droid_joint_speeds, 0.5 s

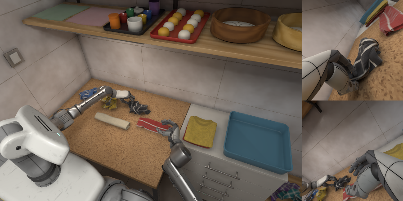R joints 10 48 -38 127 3 -28 120, 564 -123 991, 26 92 -30, 96 -27 0, 35, tips 14 25 134, 26 76 135, 7 76 135, -11 43 71. L joints 44 33 -30 63 82 -45 -58, 810 234 822, 34 -15 -93, -47 83 -30, 15, tips 16 -33 134, 25 -64 136, 7 -65 135, -11 -43 71. Torso joints 748. Base. Camera -23 -374 1806, 64 33 -69, 41 -91 -5

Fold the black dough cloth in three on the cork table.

[0.00, 0.00, 0.00, 0.00, 0.00, 0.00, 0.00, 0.66, 0.000, 0.000, 0.000, 0.000, 0.000, 0.000, 0.000, 0.000, 0.000, 0.000, 0.000, 0.000, 0.02, -0.03, -0.01, -0.05, -0.01, 0.01, -0.01, 1.00, 0.001, -0.009, 0.001, 0.000, 0.018, 0.001, 0.000, 0.016, 0.000, 0.000, 0.000, 0.000, 0.000, 0.000, 0.000, 0.000]
